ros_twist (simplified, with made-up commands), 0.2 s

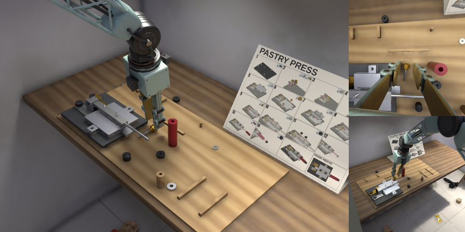R 1053 -94 74, 20 10 -97, -16 -98 -14, 40. Base. Camera 382 -864 844, 56 57 -60, 71 -70 0

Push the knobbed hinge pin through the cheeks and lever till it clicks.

twist: {linear: {x: 0.022, y: -0.001, z: -0.016}, angular: {x: 0.02, y: 0.01, z: 0.00}}
gripper: {position: 0.040}
cmd_vel: {linear: {x: 0.000, y: 0.000}, angular: {z: 0.00}}
